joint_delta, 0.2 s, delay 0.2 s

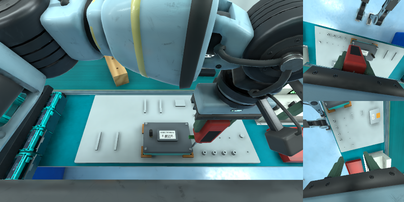R joints 112 71 -67 126 -83 104 -34, 398 -333 223, 1 0 -100, 100 -2 1, 60. L joints 129 -9 -83 96 -79 94 -73, 329 -132 235, -1 0 -100, -1 100 0, 42. Torso joints 376. Base. Head 0 54. Camera 198 0 517, 58 0 -81, 0 -100 0

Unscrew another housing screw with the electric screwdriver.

R499500500500499499501500 L496500496502496497501491 B500500500
